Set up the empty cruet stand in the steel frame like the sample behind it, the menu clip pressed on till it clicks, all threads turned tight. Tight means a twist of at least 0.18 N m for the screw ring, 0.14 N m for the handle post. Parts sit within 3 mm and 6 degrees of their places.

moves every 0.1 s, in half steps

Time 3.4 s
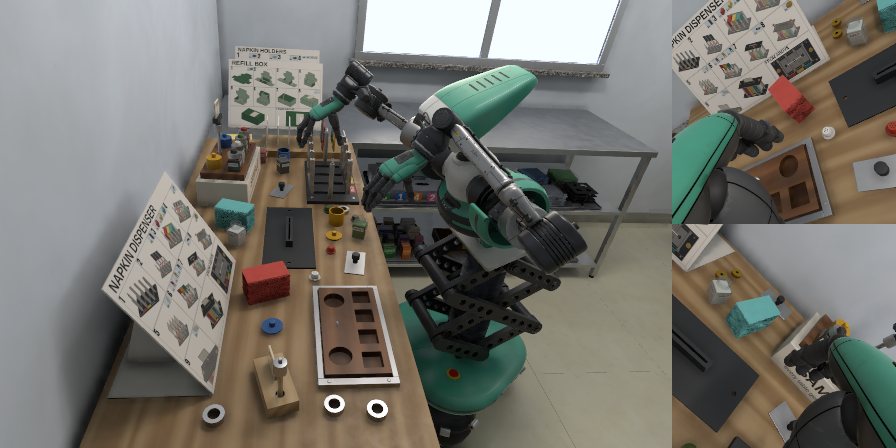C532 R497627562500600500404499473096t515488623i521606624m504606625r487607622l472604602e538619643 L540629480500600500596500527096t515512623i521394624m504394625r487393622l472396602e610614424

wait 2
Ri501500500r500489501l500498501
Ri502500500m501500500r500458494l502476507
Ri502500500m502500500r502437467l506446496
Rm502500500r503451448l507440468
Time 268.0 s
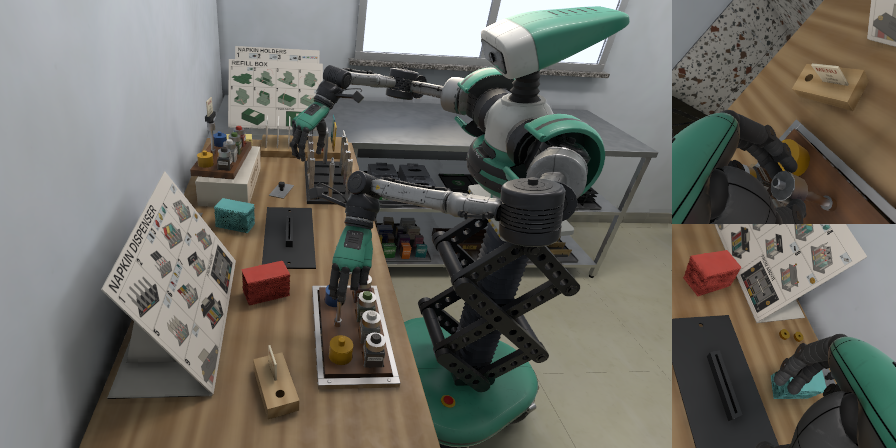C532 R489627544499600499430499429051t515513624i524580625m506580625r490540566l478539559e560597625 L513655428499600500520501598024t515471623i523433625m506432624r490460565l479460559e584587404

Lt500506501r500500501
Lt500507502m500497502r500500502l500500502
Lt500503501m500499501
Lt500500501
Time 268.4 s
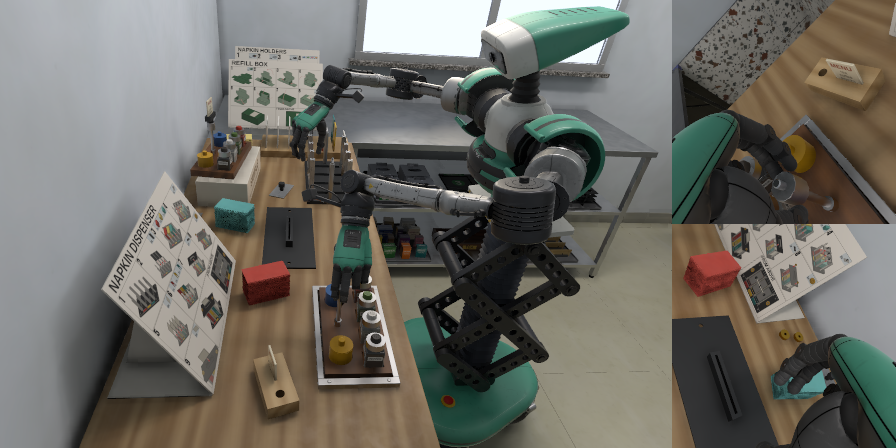C532 R489627543499600499430499429051t515513624i524580625m506580625r490540566l478539559e560597625 L513655428501600499508501600030t515477625i523431625m506431626r490460566l479461560e582587406

Lt500495500i500501501m500503500
L500500500500502500500t500493500i500504501m500506500
Lt500493499i500505500
L502498500502502500500t500494500i500507500m500506500
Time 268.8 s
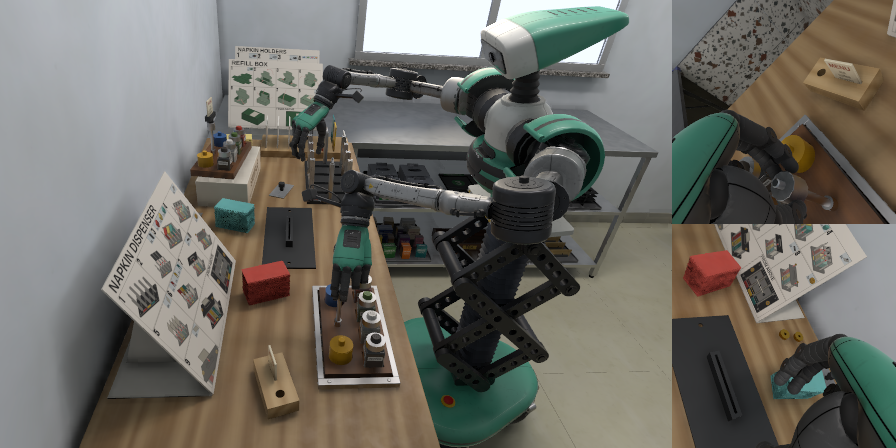C532 R489627544499600499430499429051t515513624i524580625m506580625r490540566l478539559e560597625 L513655428501600499509501600023t515472625i524434626m506435626r490460566l479461560e582587405

Lt500499499i500507499m500500499
Lt500495498i500502499m500503498
L500500500500508500500t501488496i499504498m500506497r500500498l500500498e504492497
L500498500500542500500t501484496i499506498m500508498r500500497l501500497e530492482
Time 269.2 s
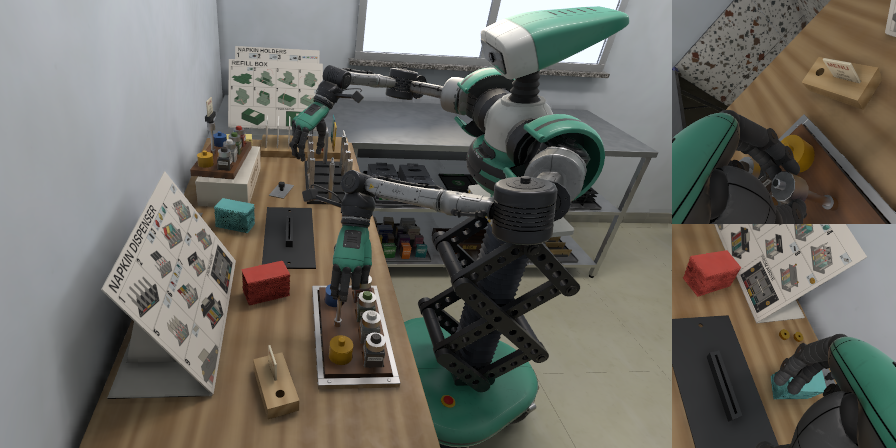C532 R489627543499600499430499429051t515513624i524580625m506580625r490540566l478539559e560597625 L513655428501600500512500599020t515471624i524436625m506436625r490460566l479461559e583587405

L500498500502582500500m500507498r500500497
L500498500502604502500r500500497l501499497
L502498500500610502500t501484495i499507498m500508497r500500497
L500498502500612502500t501482494i498508497m500509496r500500497l500500498
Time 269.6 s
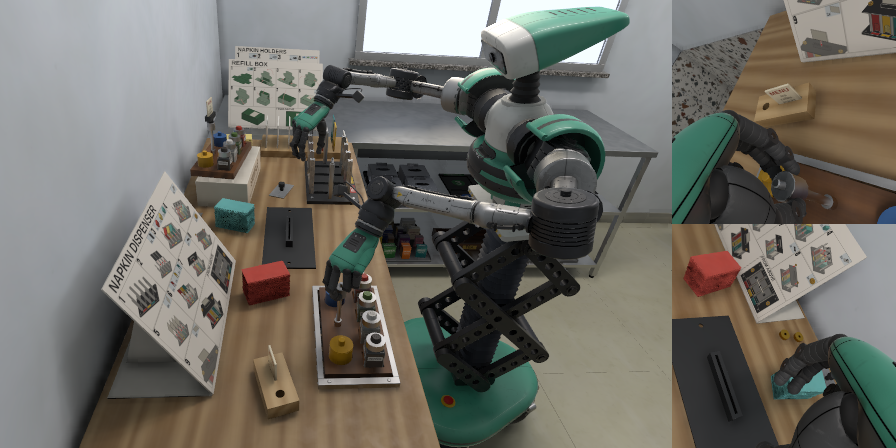C532 R489627543499600499430499429051t515513624i524580625m506580625r490540566l478539559e560597625 L513655428501600500570499571019t516470625i524437625m506436626r490460562l479460555e598588397

L500500502500612502500t501480494i498509497m499510496r500500497l500500498
L500498500502606502500l500500498
L502498500502598500500r500499497l500499498
L500498500502590500500l500499498
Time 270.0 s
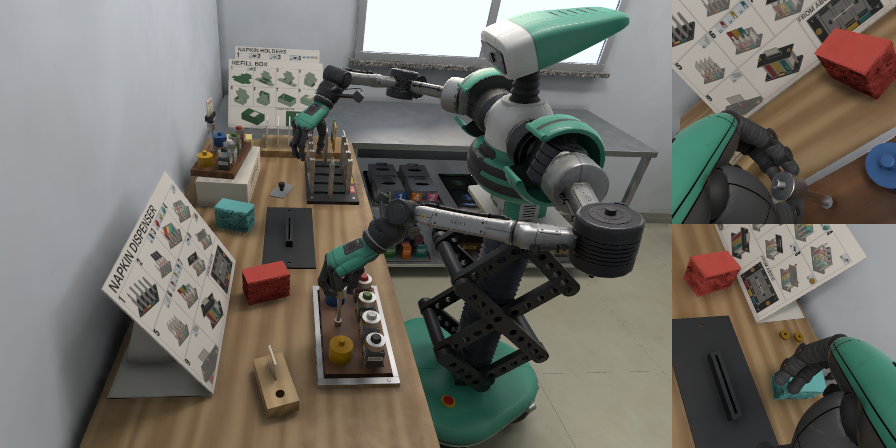C532 R489627543499600499430499429051t515513624i524580625m506580625r490540566l478539559e560597625 L514655428501600500599499512018t515470625i523437625m506437625r490460559l479460553e613592393

L500498500502586502500
L500500502502584502500r500499499l500499499
L500500500500586502500e474490502
L500500500500588502500
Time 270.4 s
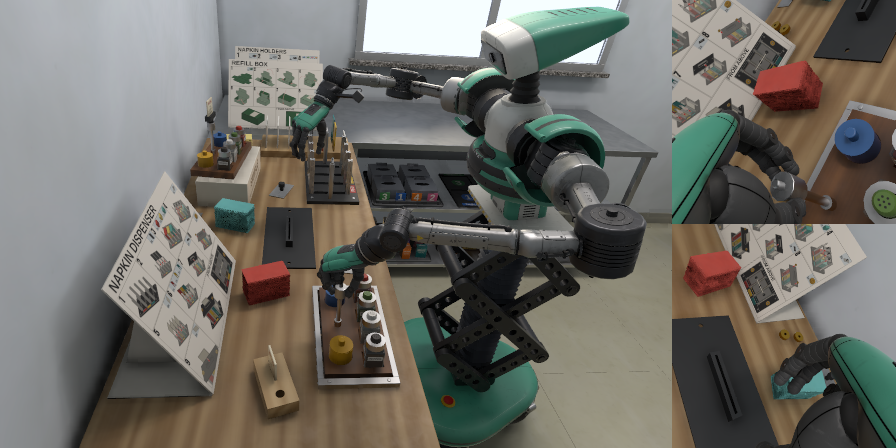C532 R489627543499600499430499429051t515513624i524580625m506580625r490540566l478539559e560597625 L514655428501600500584499446018t515470625i523437625m505437625r490459557l478458551e612591393

L498498500500594502500r499499499
L498498500502604500500
L498498502502610500500
L500498502502612500500e400498540
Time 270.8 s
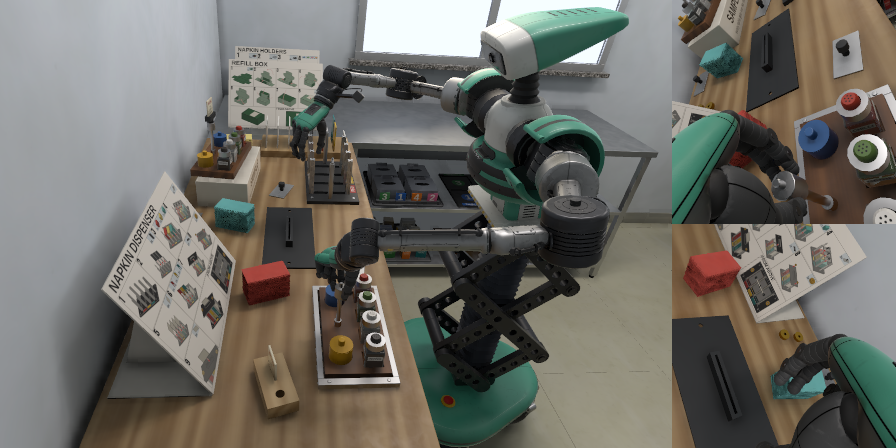C532 R489627543499600499430499429051t515513624i524580625m506580625r490540566l478539559e560597625 L514655428501600500529500404018t516470625i524437625m505437625r490458556l478458551e598591397

L500498502500614500500
L500498502500614500500e397496560
L500500502500614498500t499481493m500509496r500499500
L501498504498614498500
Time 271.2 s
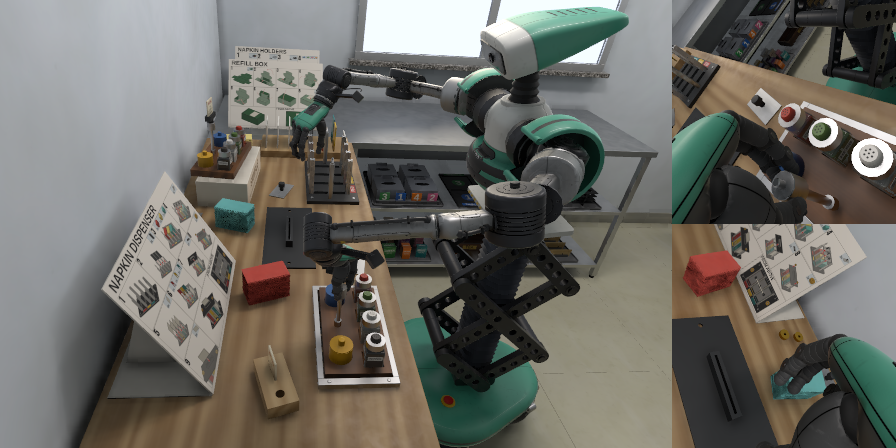C532 R489627543499600499430499429051t515513624i524580625m506580625r490540566l478539559e560597625 L513655428500600501461501408018t516470625i524437625m505437625r490458556l478458551e578590408

L501500504498614498500
L500498502498612498500e449496553
L500498502498594498500t499489497i499505498m500505498
L502498502498554498500t500499500i500501500m500501500
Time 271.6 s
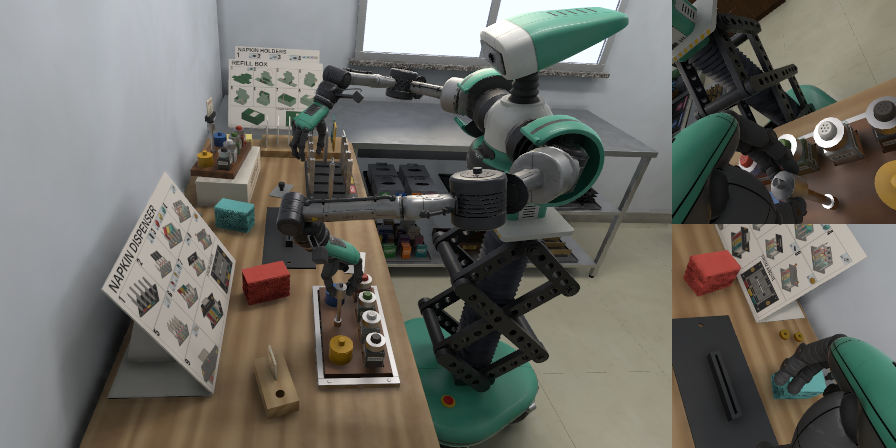C532 R489627544499600499430499429051t515513624i524580625m506580625r490540566l478539559e560597625 L513655428500600501405501469018t516470624i524436625m505437625r490457556l478458551e567590419

L502498502498520498500t500501500i500499500m500499500
Lt500502500i500499500m500499500
L502500500498480500500t499502500i500498500m500498500
L502500500498436500500t499502500i500498500m500497500e515504480
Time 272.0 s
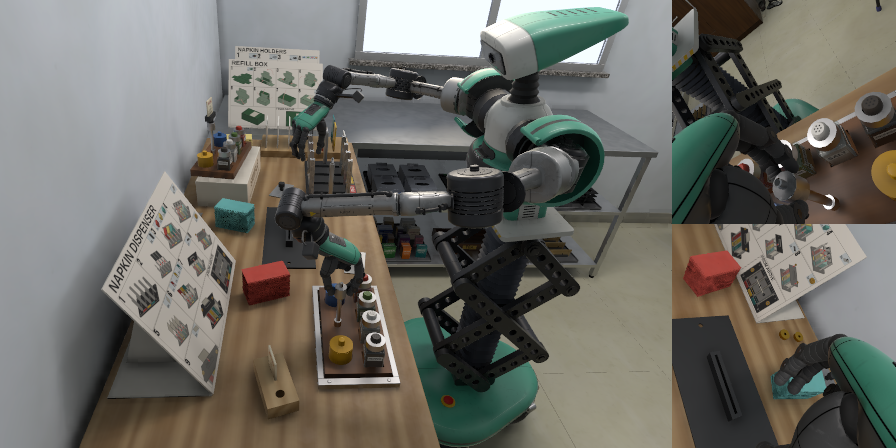C532 R489627544499600499430499429051t515513624i524580625m506580625r490540566l478539559e560597625 L513655428501600500404501473023t517473625i524434626m505435626r490457556l478458551e567590419

L502500500500402500500t499506500i500493500m500493500r500501502l500501501
L502500498500388500500i500495500r500500504l501502505e548498449
L502500498502386500500m501496500r500501504l500501503
L502498498502386500500r500503504l501502504
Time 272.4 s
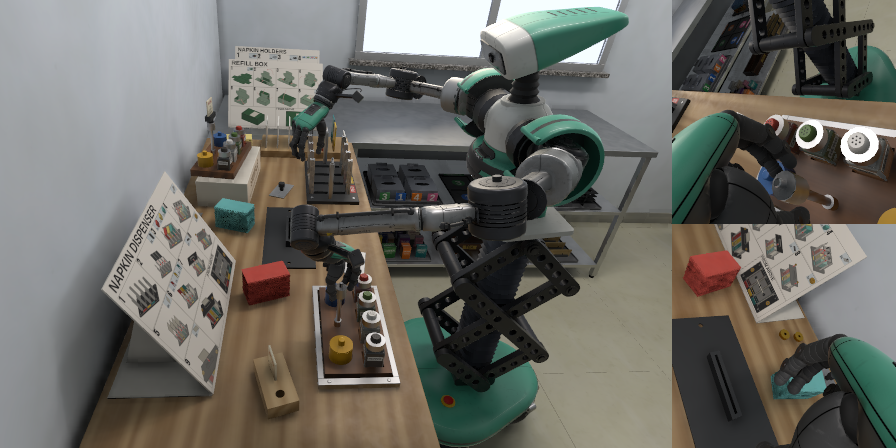C532 R489627543499600499430499429051t515513624i524580625m506580625r490540566l478539559e560597625 L513655428501600500447500415035t515478625i524429626m506429626r490458560l478460555e576590410

L502498500502388500500r500502504l501502503
L502498500500388500500r500502503e599498442
L502498500500386500500r500500502l500500502
L502498502500386502500r500500502
